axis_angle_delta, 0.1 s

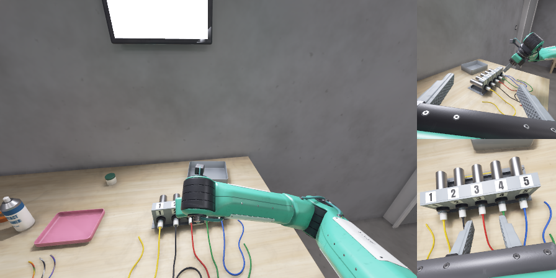R 525 -48 987, 51 -1 -86, -3 -100 -1, 44. L 436 379 1129, 50 -86 -7, -86 -49 -10, 110. Base. Camera 144 -15 1450, 87 -17 -46, -19 -98 0

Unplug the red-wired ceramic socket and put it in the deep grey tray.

right position: 0.3 0.9 -2.2; rotation: -0.43 0.63 -0.65 1.3
left position: 0.0 -0.1 0.0; rotation: 0.72 -0.67 -0.19 0.1
base: 0.0 0.0 0.0
